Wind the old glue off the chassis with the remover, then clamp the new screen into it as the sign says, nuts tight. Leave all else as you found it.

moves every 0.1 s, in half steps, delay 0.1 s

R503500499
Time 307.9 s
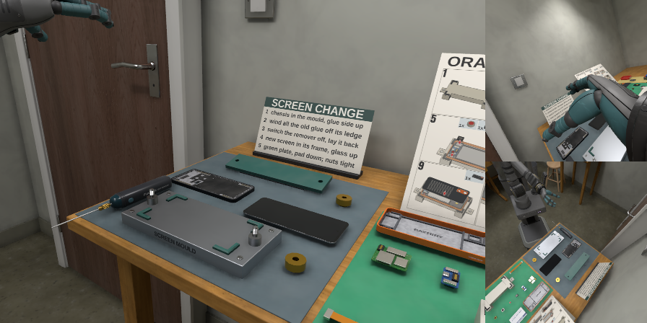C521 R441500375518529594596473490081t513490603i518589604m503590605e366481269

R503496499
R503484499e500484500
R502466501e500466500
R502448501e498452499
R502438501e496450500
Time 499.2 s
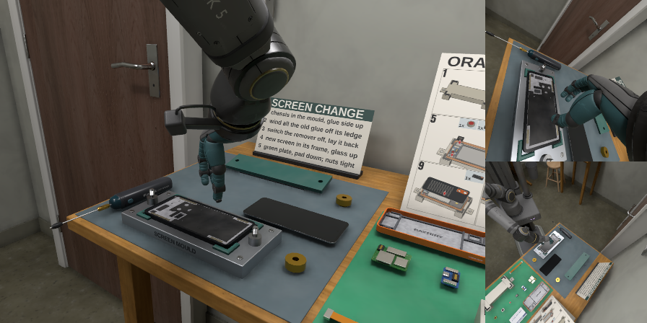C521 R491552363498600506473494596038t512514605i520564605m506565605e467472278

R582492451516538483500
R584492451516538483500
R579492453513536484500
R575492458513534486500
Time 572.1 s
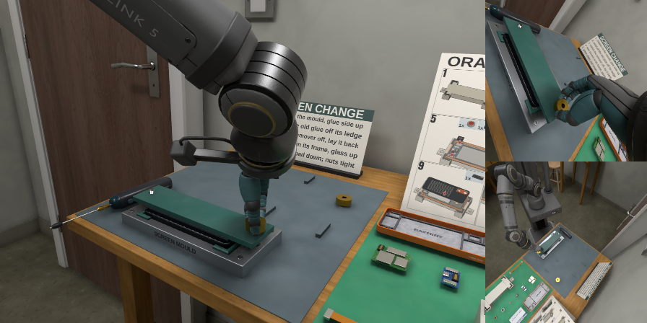C521 R504560352500600500515500599018t511524604i523553605m507556605e439470312

R499498502500528500500
R499500502500528500500
R499500502500530500500
R499498502500530500500
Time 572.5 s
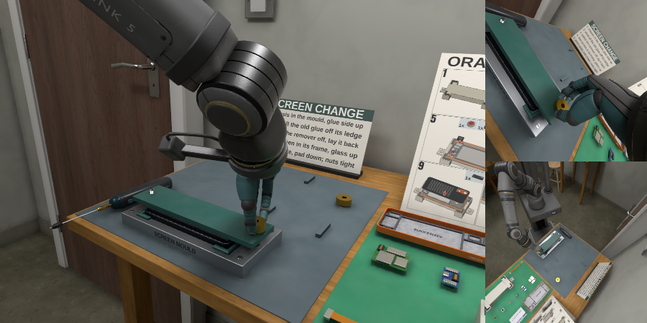C521 R504560352500600500532500595018t512524604i523553605m507555605e436468313

R499498502500530500500
R499498502500528500500
R499498502500528500500t509534483i495483493
R499498502500528500500
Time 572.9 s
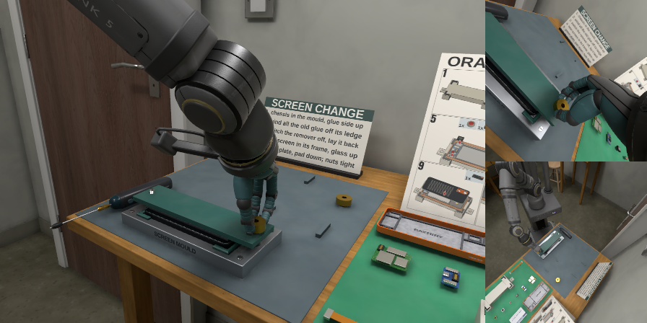C521 R504560352500600500548500587018t513523604i523553605m507555605e433466314

R499498502500528500500
R501498503500528500500
R502498501500530500500
R502498501500530500500
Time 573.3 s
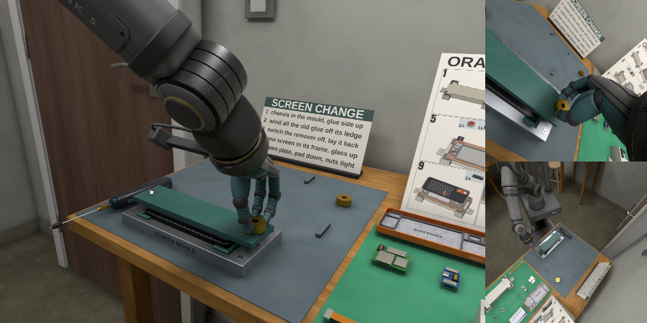C521 R504560352500600500562500578018t510524604i523552605m507556605e431464316

R502498501500528500500t513535482
R501498503500520500500
hold
hold
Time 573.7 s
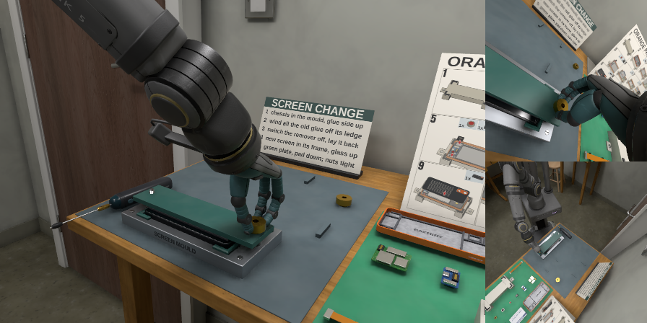C521 R504560352500600500574500568018t509524604i523553605m507555605e429462317

Rt516535482i494482493m497481491
hold
R499498502500502500500
R499498502500510500500
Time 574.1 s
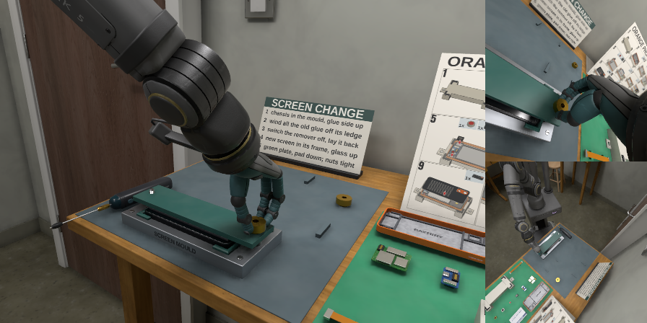C521 R505560352500600500575500566018t509523604i519554605m508555605e429462318

R499498502500520500500
R499498502500528500500t517535481i499481492m496481490
R499498502500530500500
R500500500500496500500
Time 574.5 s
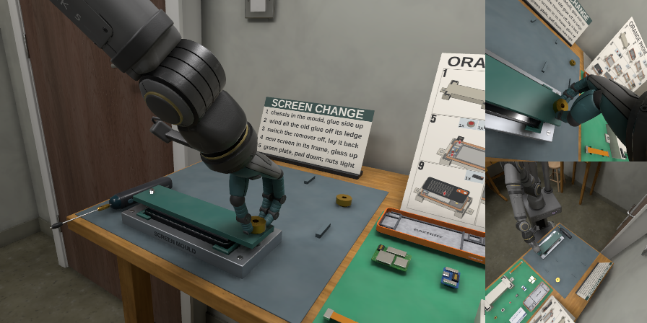C521 R505560352500600500580500560018t509524604i519554605m507554605e428462319

Rt518535481i496481492m501486493
Ri495479491m503491496
hold
hold
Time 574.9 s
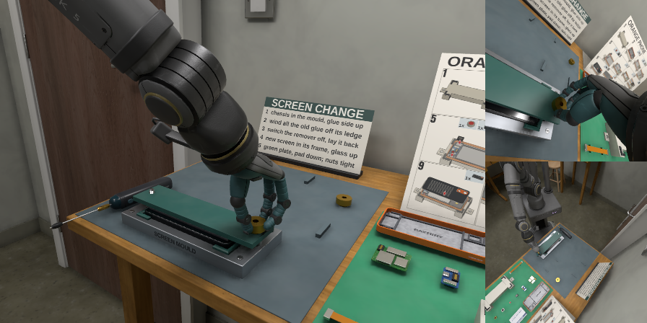C521 R505560351501600500579499561016t513524604i520556606m503549603e428462318

R498500504500500500500t511534482
hold
hold
Rt508532483m500496499
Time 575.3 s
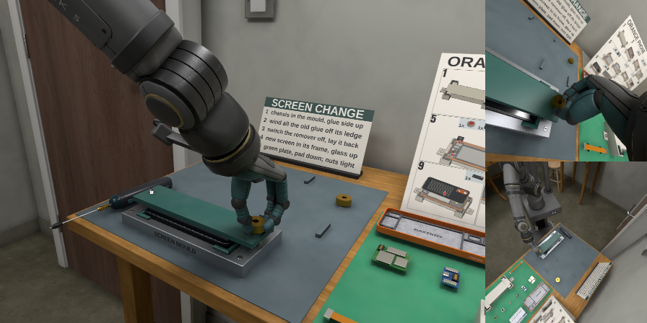C521 R506560350501600500579499561013t517526603i517556605m505546602e428462318

Rt508530486i500479492m500497499
Rt504514495i500490497m500499499
Rt500499500i499500500m500500499
Ri499501500m500501500
Rt501499500i499502500m500502500
Rt501499500i500502500m500503501
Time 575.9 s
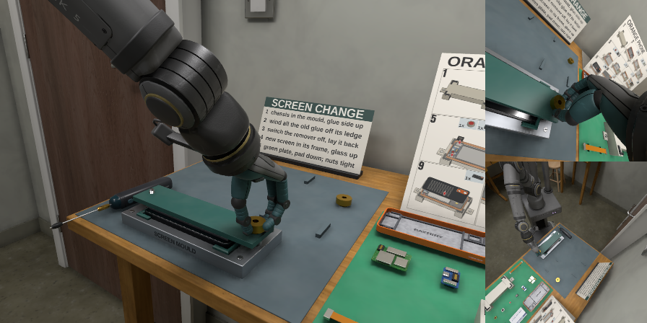C521 R506560350501600500579499561016t516523604i517557606m505546602e428462318

Rt501498500i500504500m500505501
Rt500491500i501509500m501516502
Rt498488500i502509500m501522502
Rt497489500i503506500m501522501
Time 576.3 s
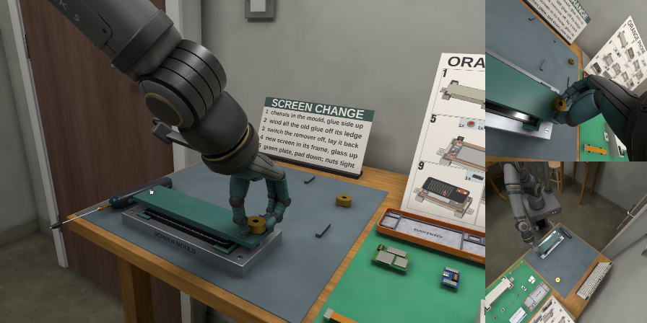C521 R505560351501600500579499561030t516518604i517564606m505556604e428462318

Rt498495500i502501500m500509501
Rt499500500m500500501
Rm500496501
R498492504
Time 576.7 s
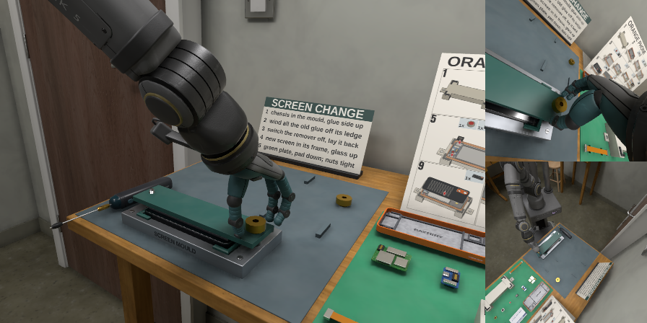C521 R505560351501600500579499561045t513511604i519567606m505569605e428462318

R495482511t499501500
R497468516499502502500i501500500m500499500
R507458518499504502500
R529460534502510501500
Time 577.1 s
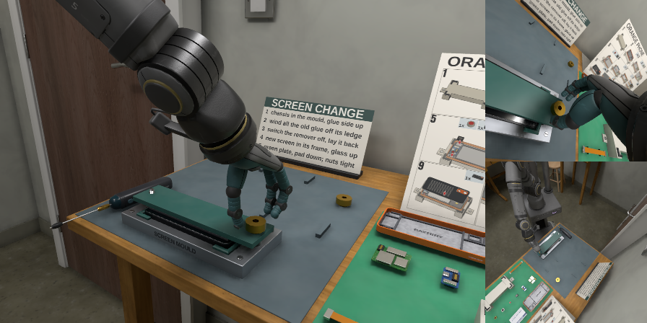C521 R505556353500600500579500561043t513512604i520567606m505567605e426461320

R553470553502518501500
R571482572502524501500
R580488582500526500500
R583494586501528498500
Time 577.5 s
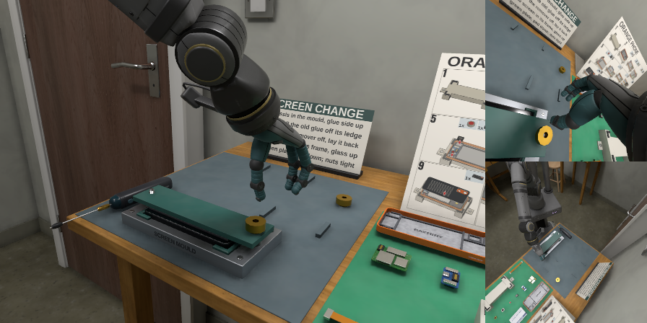C521 R514551362499600501585500552042t513512604i520567606m505567605e428462326

R583500586502528494500
R581508585507528490500
R580516582509528484500
R575522578512528481500
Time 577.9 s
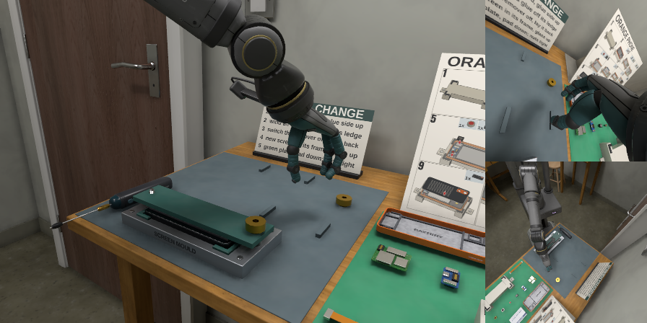C521 R528551376503600502593497537042t513512604i520567606m505567605e436470340

R571524572511524481500
R560522563510522482500
R551518553508518486500
R534514537507512490500
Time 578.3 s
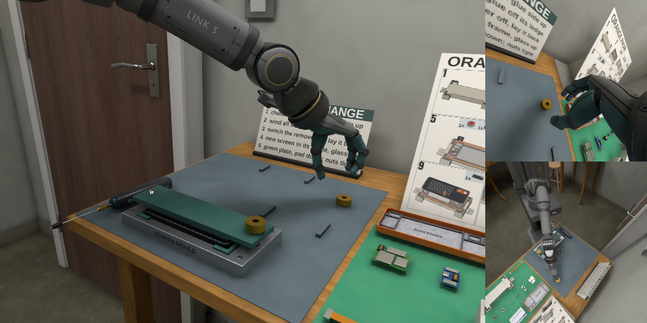C521 R541555389514599507596485523042t513512604i520567606m505567605e441481353

hold
R507502505
hold
hold
hold
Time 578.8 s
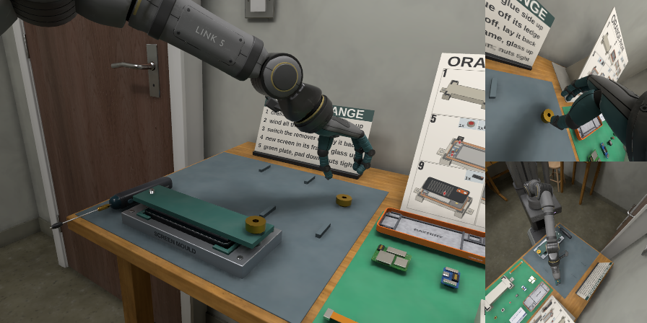C521 R544556392517598508596481519042t513512604i520567606m505567605e442487358

hold
R501500498
R502500496
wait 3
R505516498495500511500
R510536498490500522500
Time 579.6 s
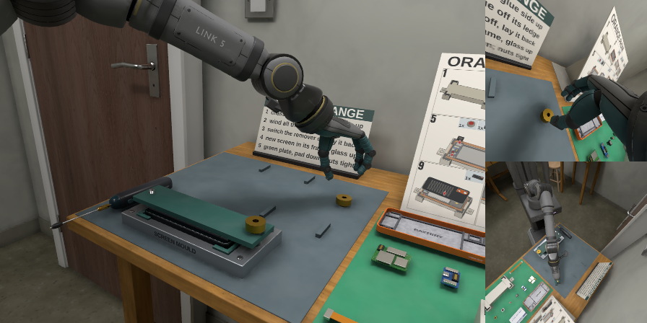C521 R544556392517598508596481519042t513512604i520567606m505567605e442487358

R512552497486500527500
R511554500487500525500
R505548498491500516500
R503540499496500509500
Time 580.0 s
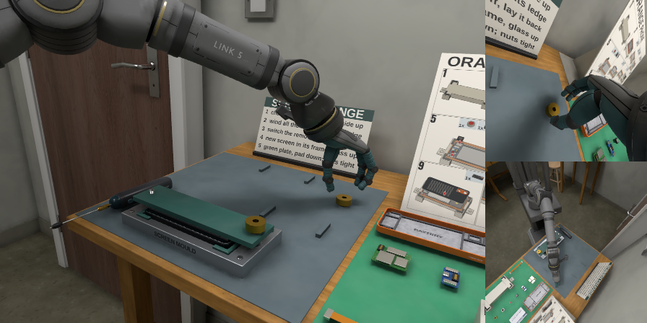C521 R546564392504600502598496520042t513512604i520567606m505567605e447497358

R501524498
hold
hold
hold
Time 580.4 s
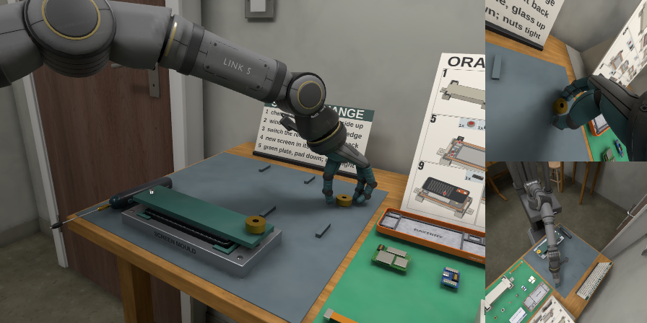C521 R546569391500600500598500520042t513512604i520567606m505567605e450502358

Rt500505501i500494500m500495500
hold
Rt500505500i500494500m500495500
Rt500505500i500493500m500495500
Rt500505500i500493500m500495500
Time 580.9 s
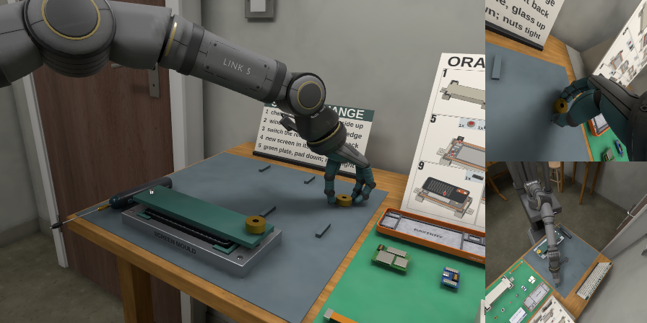C521 R546569392500600500598500520033t513516605i520561606m505562605e450502358

Rt500505500i500493500m500495500
Rt500505500i500493500m500495500
Rt500501500i500498500m500495500
Ri499499499m500495500
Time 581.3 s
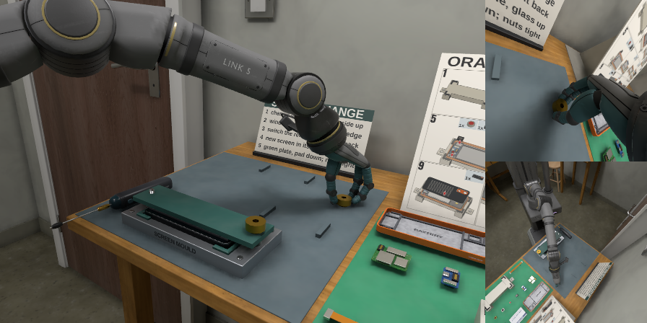C521 R546569392500600500598500520023t513520605i521555606m505556605e450502358

Rm500494500
Rt501507499i499494499m500499499
Rt501511497i499492498m500498498
Rt500512497
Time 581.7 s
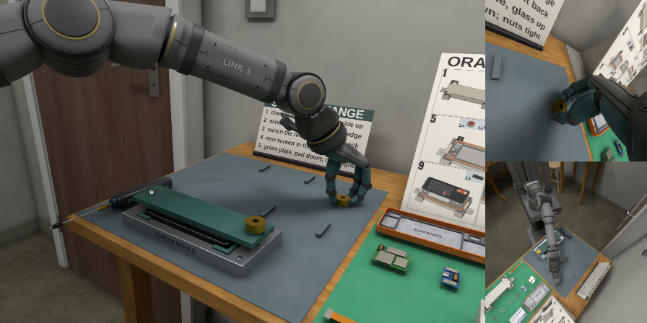C521 R546569392500600500598500520022t513519605i520554606m505553606e450502358

hold
hold
Rt502510498m500497499
hold
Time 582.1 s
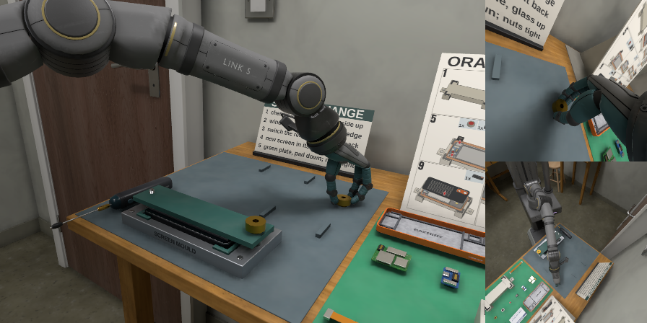C521 R546569392500600500598500520020t511521605i520553606m505554605e450502358

hold
R500494500t502511498
R500486500
R500462500m500496499
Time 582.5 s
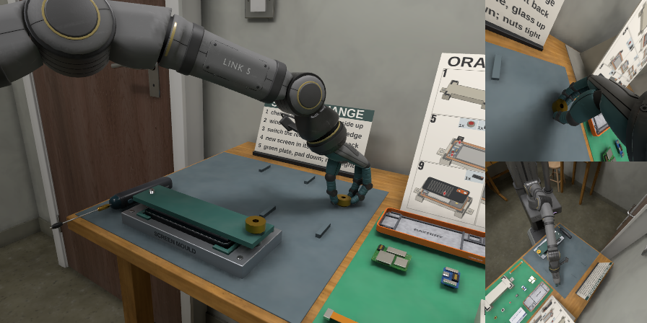C521 R546569392500600500598500520020t512521605i520554606m505553605e450502358

R496440498500502500500t502512497i499492498
R476424496500508500500
R445428491500514500500t502513497
R410448485500524500500m499495498
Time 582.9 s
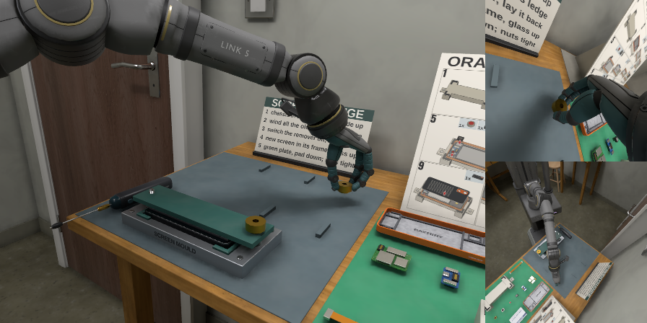C521 R545561391500600500598500518020t512521605i521554606m506553605e448497358

R384474481500530500500i498491498
R371492477500536500500
R365498474499538502500e375444538
R365498474499538502500
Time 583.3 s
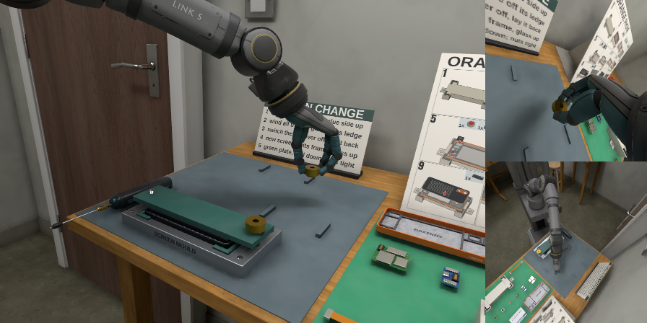C521 R527554389501600500600499503020t512521605i520554606m505553605e431480363

R366498477499538502500
R366498477499538502500
R366498477499538502500
R366498477499536502500
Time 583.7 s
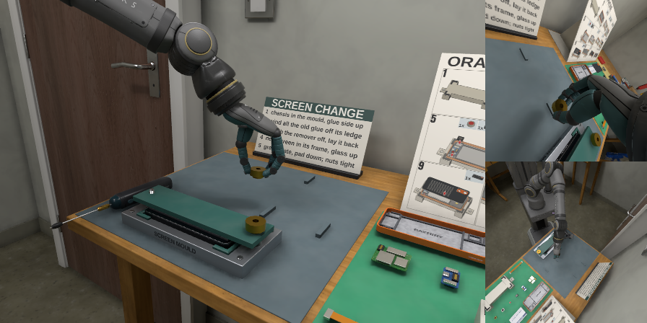C521 R504554386500600501598500480020t512521605i520554606m505553605e409474368

R366498477497536501500
R372498478497536501500
R381498479498534499500
R397498482500530500500
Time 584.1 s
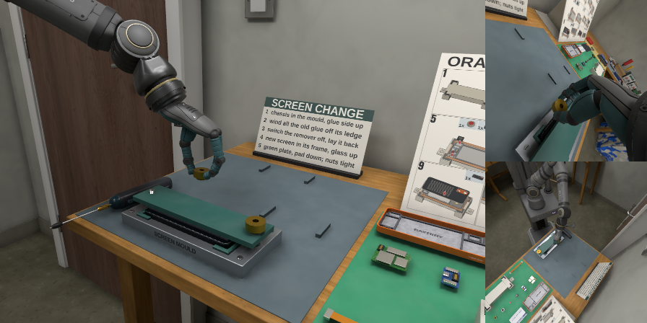C521 R480554382500600501592500460020t512521605i520554606m505553605e389472368

R413500484500524500500
R442510488499518502500
R468520493
R488518497
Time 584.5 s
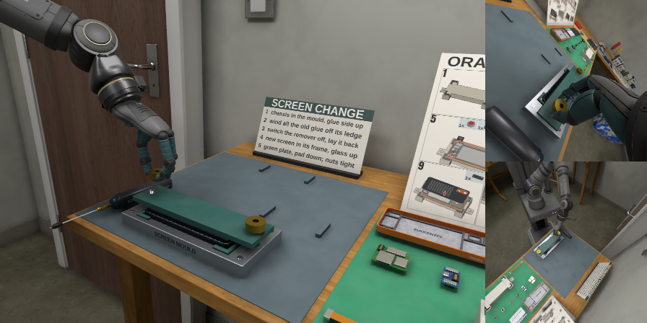C521 R465554380500600501585500447020t512521605i520554606m505553605e375473364

hold
hold
hold
R503500499
hold
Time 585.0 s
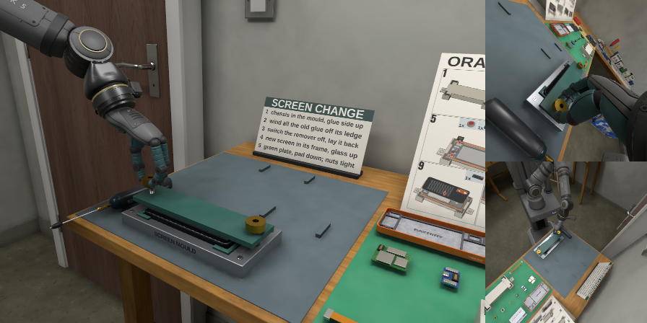C521 R462557380500600500583500445020t512521605i520554606m505553605e374474365

hold
R503502497
R504504495
R504506495
R503506497t501513497i499491497m500496498
R503506499
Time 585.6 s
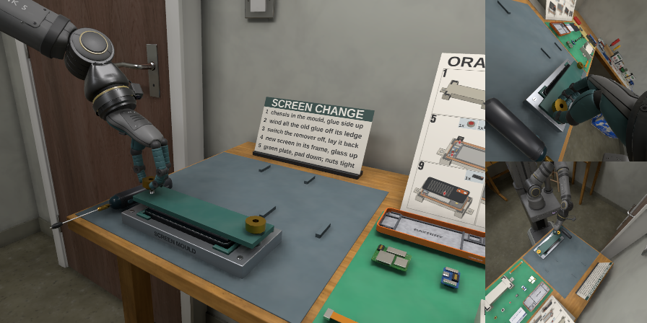C521 R463557379500600500583500445020t512521605i520554606m505553605e375475365

hold
R503504499
hold
hold
R500502500500508500500
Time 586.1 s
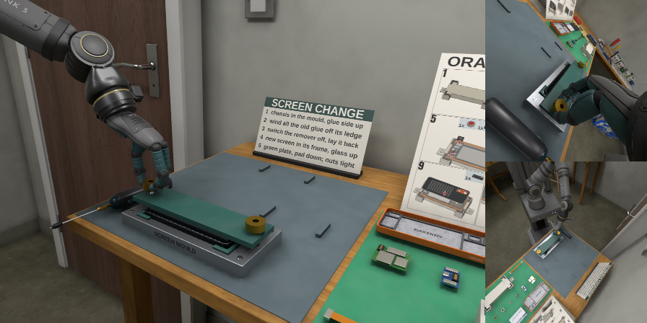C521 R463558379500600500583500445019t512521605i521553606m505552604e375475365

R500502500500524500500
R500504500500538500500
R501504498499544502500
R501502498499546502500
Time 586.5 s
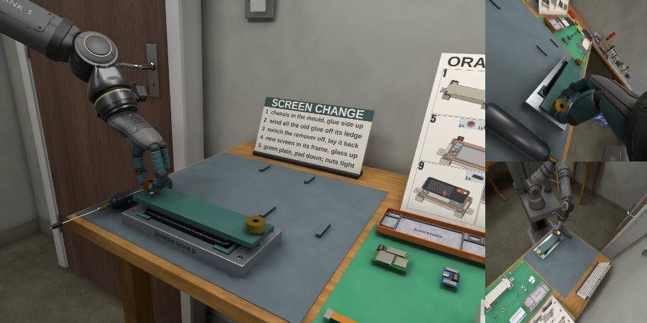C521 R463558379500600500577500436019t511521605i521553606m505553605e375477368

R501502498499546502500
R500502500500538500500
R500502500500524500500
R501500498
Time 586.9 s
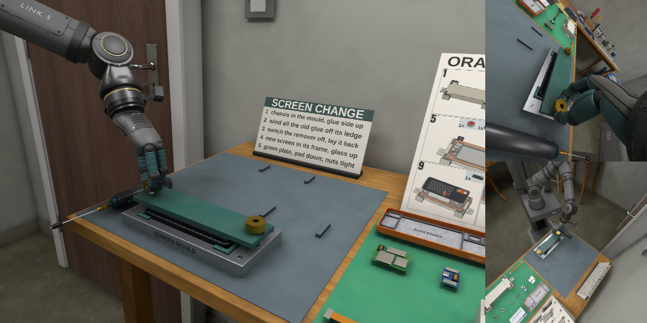C521 R463558379500600500557500418019t510521605i521553606m505553605e378481373

R501494498t504513497m500497499
R501492498
hold
hold
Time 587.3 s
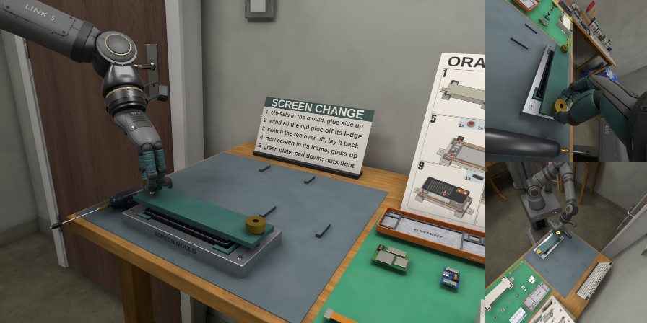C521 R462558379500600500553500415020t511521605i521553606m505553605e378482373

hold
R503496499
R503498499t503510498i498493498m500497499
Rt501503500i499498500m500499500
Rt500499500i500501500m500501500
Rt500499500i500501500m500502500
Rt500498500i500502500m500502500
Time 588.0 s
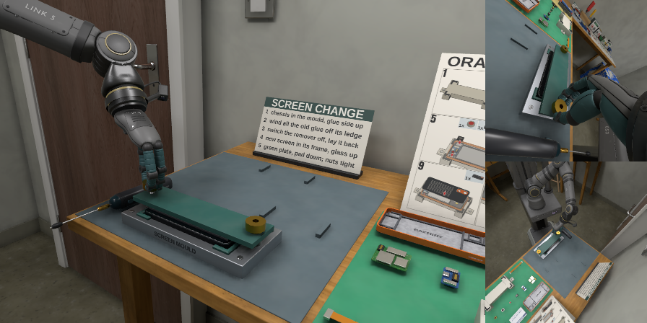C521 R463558379500600500553500415022t511519605i521554606m505554605e378482373

Rt500498500i500503500m500503500
Rt501495499i500506499m500505500
Rt501497499i500506499
Rt502500499i499504499m500504500
Rt501502500
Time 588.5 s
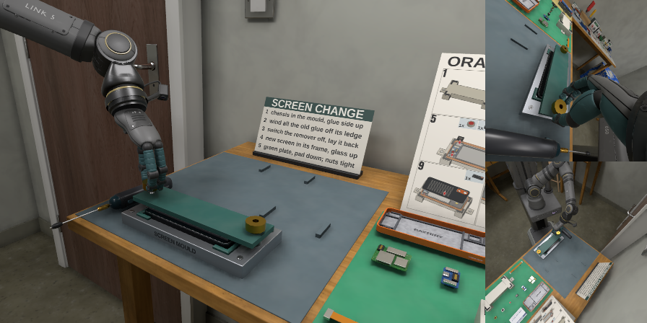C521 R463558379500600500553500415031t511516604i521559606m505559605e378482373

R502500501
R511504509
R517506521
R521506531
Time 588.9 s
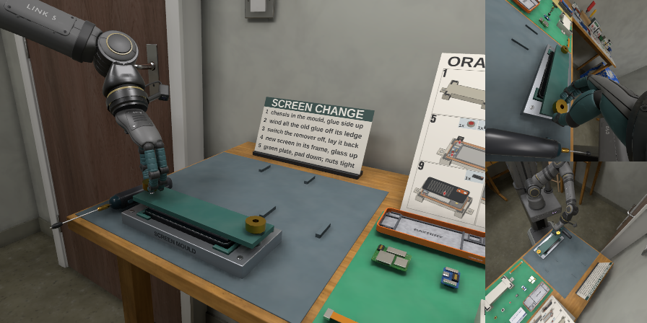C521 R463558380500600500553500415031t512517604i520561605m505561605e379482373

R509502530
R471500501e473502491
R437500464
R450500439m500496499
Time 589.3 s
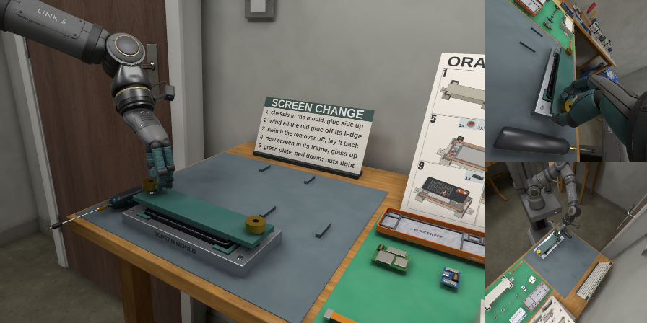C521 R463558383500600500553500415034t512517604i520561605m506566606e380484375

R490500441i499497500m500493499
R550500480i499495500m500498500
R580500526
R556500557
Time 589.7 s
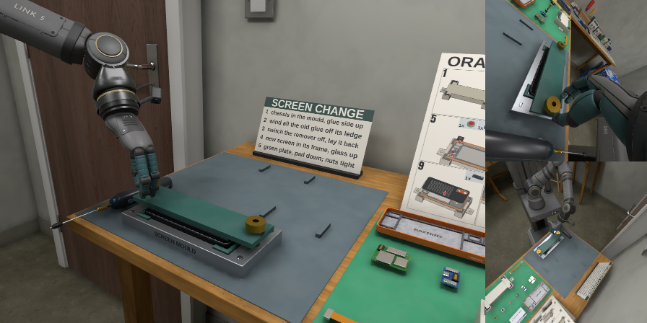C521 R462559376500600500553500415032t510516604i520561605m505560605e376481372

R510500557t507506500
R452500516t504505500
R423500471
R446500439i500501500
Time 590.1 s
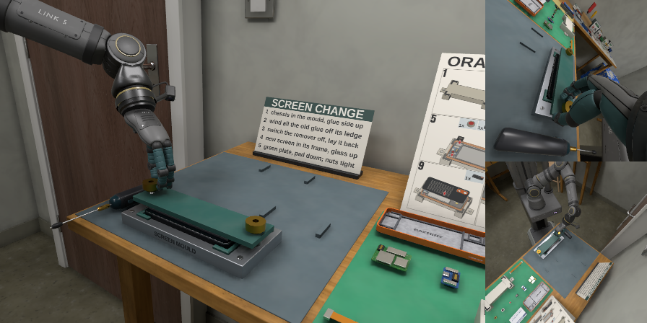C521 R463558383500600500554500416032t513518604i520560605m506566606e381484375

R489502441t499500500
R548500479t500499500i499495499
R580500526i500499500
R558500558
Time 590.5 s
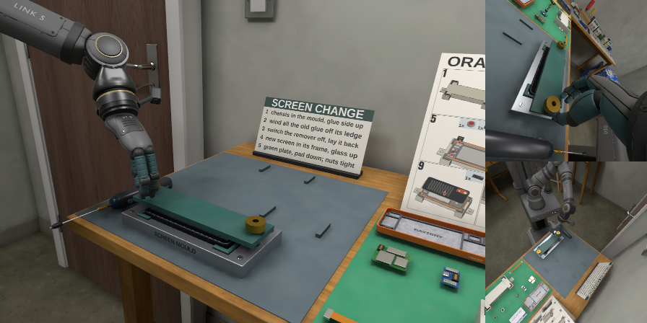C521 R462559376500600500553500415032t510516604i520561605m505561605e376481371

R512500558t507505500
R452500516t503505500
R420500472t501502500
R445500441t500501500
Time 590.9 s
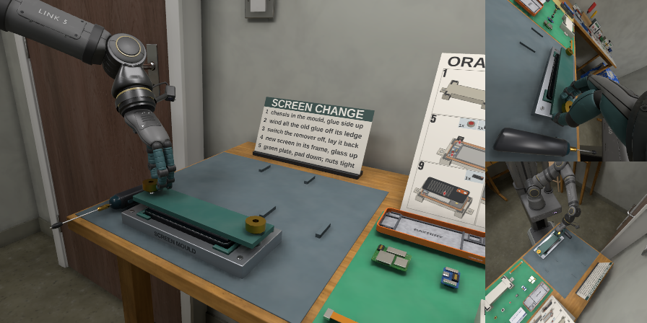C521 R463559383500600500554500416033t513518605i520561606m506566606e381484375

R490502441
R550500480i499495499
R581500524
R556500557
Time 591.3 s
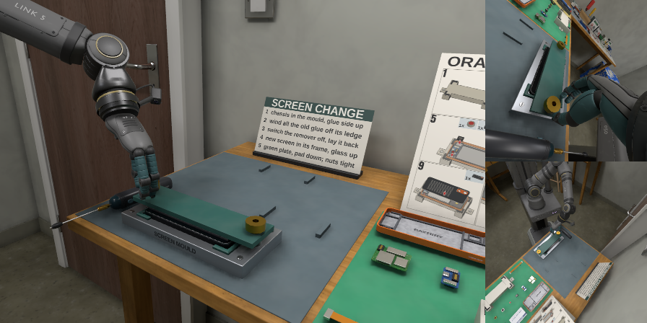C521 R462559376500600500553500415032t510516605i520561605m505561605e377480371

R512500558t507505500
R453500517t504505500e461504490
R422498473t501502500i500501500
R445500441
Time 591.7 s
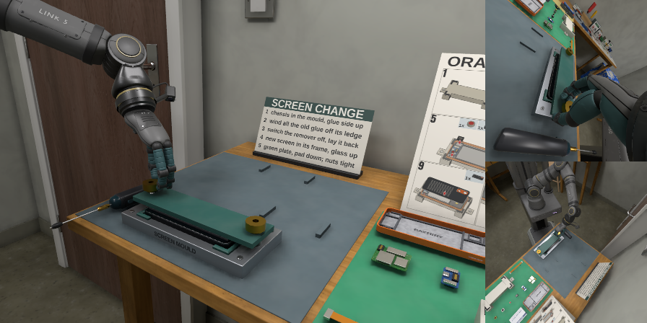C521 R463559383500600500554500416032t513518605i520560605m506566606e381484375

R489502441i499498500m499494499
R550502480i499495500
R583500520
R572500535
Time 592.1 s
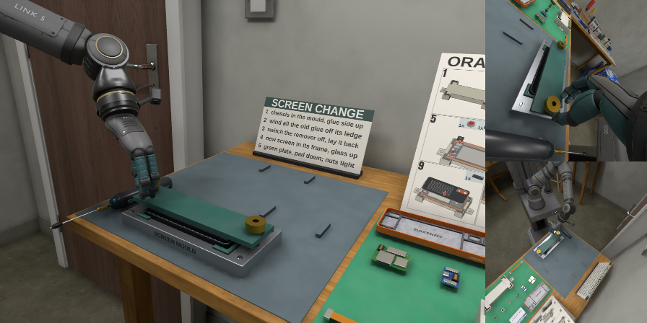C521 R462559376500600500553500415031t510517605i520561605m505560605e376481371

hold
Rt505507500m500501500
Rt501502500
hold
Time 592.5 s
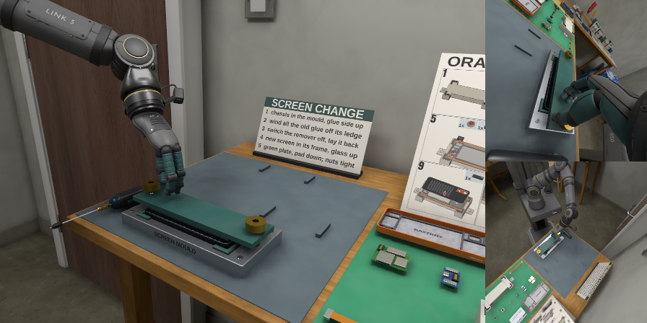C521 R469559380500600500553500415030t513518605i520560606m505560605e384484376

R501500503
R489500521
R470500535t500499500
R439500511
R420500472
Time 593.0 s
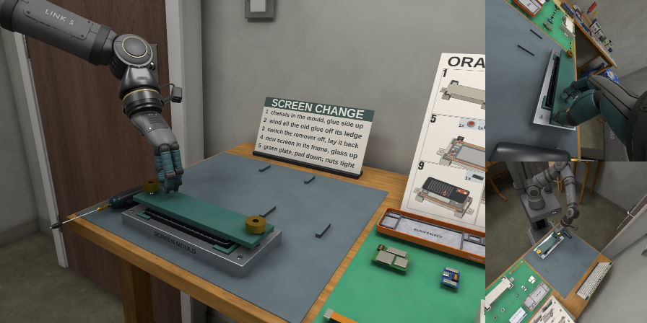C521 R467559383500600500553500415030t513519605i520560606m505561605e383484376

R446500439
R489500439m500493499
R550500480
R581500524m500499500
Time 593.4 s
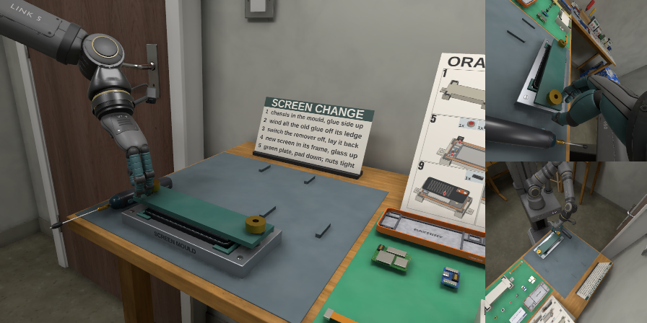C521 R458559377500600500554500416031t513518605i520561606m505561606e375480370

R558500558
R512500558t506506500
R453500517
R420500472t501502500
